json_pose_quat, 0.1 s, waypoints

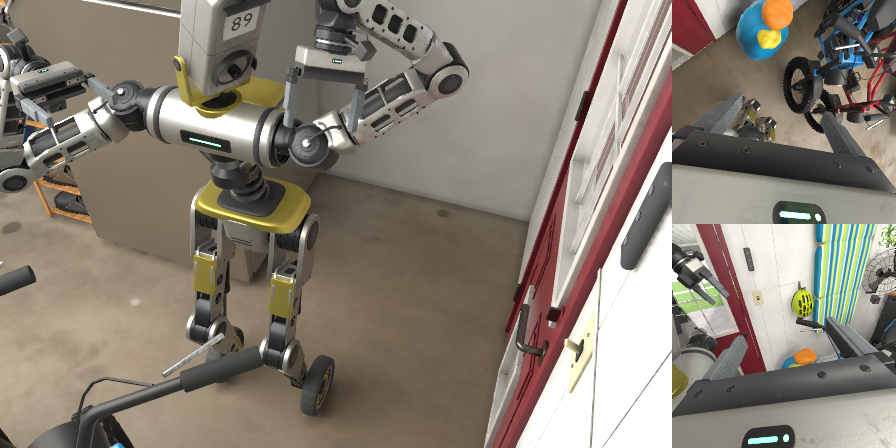R 299 -111 1359, 35 94 -7, 93 -34 11, 110. L 171 287 1344, 44 0 -90, 61 -74 30, 110. Camera 958 602 1920, -67 -25 -70, -35 94 1
{"right": {"position": [0.299, -0.111, 1.359], "rotation": [0.358, -0.575, -0.451, -0.581], "gripper": 0.110}, "left": {"position": [0.171, 0.287, 1.344], "rotation": [0.082, 0.909, 0.352, 0.208], "gripper": 0.110}}

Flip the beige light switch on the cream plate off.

{"left": {"position": [0.175, 0.295, 1.341], "gripper": 0.070}}
